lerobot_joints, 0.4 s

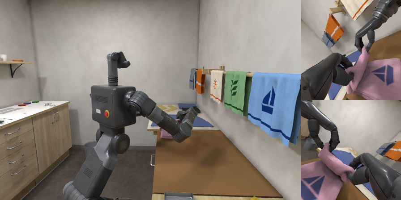R joints 41 32 -32 81 93 -51 -51, 577 -122 934, 26 45 -85, 43 74 52, 6, tips 20 41 122, 21 63 126, 5 62 124, -13 58 122, -27 60 109. L joints 47 20 -72 113 -13 -78 69, 495 -21 934, 51 -9 -85, -84 15 -52, 8, tips 13 -41 122, 21 -64 125, 4 -64 125, -13 -60 122, -28 -61 109. Torso joints 320. Base. Camera -682 -984 1390, 71 68 -18, 69 -72 -1
{"right_j1.pos": 41.2, "right_j2.pos": 32.4, "right_j3.pos": -32.0, "right_j4.pos": 81.2, "right_j5.pos": 92.8, "right_j6.pos": -50.8, "right_j7.pos": -51.2, "right_grip.pos": 6, "right_thumb_x.pos": 19.6, "right_thumb_y.pos": 41.3, "right_thumb_z.pos": 122.2, "right_index_x.pos": 21.3, "right_index_y.pos": 62.5, "right_index_z.pos": 125.7, "right_middle_x.pos": 4.5, "right_middle_y.pos": 62.1, "right_middle_z.pos": 124.1, "right_ring_x.pos": -12.6, "right_ring_y.pos": 57.6, "right_ring_z.pos": 121.9, "right_little_x.pos": -27.4, "right_little_y.pos": 60.0, "right_little_z.pos": 109.1, "left_j1.pos": 46.9, "left_j2.pos": 19.9, "left_j3.pos": -71.8, "left_j4.pos": 112.5, "left_j5.pos": -12.6, "left_j6.pos": -78.1, "left_j7.pos": 68.8, "left_grip.pos": 8, "left_thumb_x.pos": 12.7, "left_thumb_y.pos": -40.9, "left_thumb_z.pos": 121.6, "left_index_x.pos": 21.1, "left_index_y.pos": -63.7, "left_index_z.pos": 125.1, "left_middle_x.pos": 3.6, "left_middle_y.pos": -63.8, "left_middle_z.pos": 124.5, "left_ring_x.pos": -13.0, "left_ring_y.pos": -59.7, "left_ring_z.pos": 122.2, "left_little_x.pos": -27.8, "left_little_y.pos": -61.2, "left_little_z.pos": 109.1, "t1.pos": 319.5, "forward.pos": 0.0, "left.pos": 0.0, "turn_left.pos": 0.0}

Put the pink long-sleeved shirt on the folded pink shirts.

{"right_j1.pos": 39.2, "right_j2.pos": 34.2, "right_j3.pos": -31.9, "right_j4.pos": 82.4, "right_j5.pos": 95.1, "right_j6.pos": -49.8, "right_j7.pos": -52.7, "right_grip.pos": 0, "right_thumb_x.pos": 18.0, "right_thumb_y.pos": 57.3, "right_thumb_z.pos": 115.2, "right_index_x.pos": 20.7, "right_index_y.pos": 49.1, "right_index_z.pos": 121.7, "right_middle_x.pos": 4.6, "right_middle_y.pos": 58.9, "right_middle_z.pos": 122.7, "right_ring_x.pos": -12.5, "right_ring_y.pos": 58.3, "right_ring_z.pos": 121.5, "right_little_x.pos": -27.3, "right_little_y.pos": 59.9, "right_little_z.pos": 109.1, "left_j1.pos": 45.9, "left_j2.pos": 18.7, "left_j3.pos": -73.3, "left_j4.pos": 112.5, "left_j5.pos": -15.2, "left_j6.pos": -79.1, "left_j7.pos": 69.9, "left_grip.pos": 0, "left_thumb_x.pos": 17.4, "left_thumb_y.pos": -54.0, "left_thumb_z.pos": 116.5, "left_index_x.pos": 20.3, "left_index_y.pos": -52.0, "left_index_z.pos": 121.3, "left_middle_x.pos": 3.9, "left_middle_y.pos": -59.5, "left_middle_z.pos": 123.0, "left_ring_x.pos": -12.9, "left_ring_y.pos": -59.8, "left_ring_z.pos": 121.7, "left_little_x.pos": -27.8, "left_little_y.pos": -61.2, "left_little_z.pos": 109.1, "t1.pos": 319.6, "forward.pos": 0.0, "left.pos": 0.0, "turn_left.pos": 0.0}
